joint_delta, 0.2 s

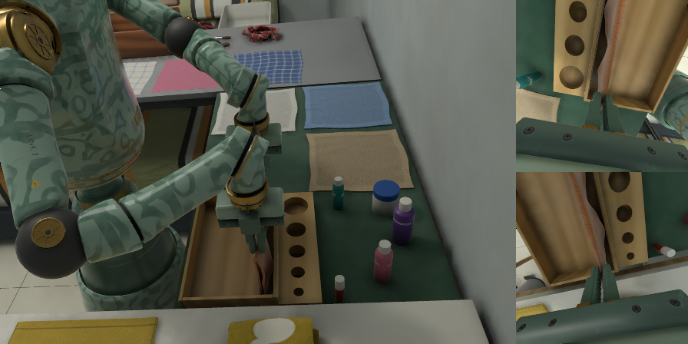R joints 20 59 -27 111 96 -112 -13, 380 -369 900, 1 1 -100, 99 -15 1, 6. L joints 61 -23 -74 51 84 -111 6, 404 -170 898, -1 0 -100, -99 16 1, 6. Torso joints 388. Base. Camera 387 -948 1537, 2 78 -63, 99 -10 -10

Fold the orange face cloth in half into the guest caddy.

R472500503506472525491502 L483507488515487509506501
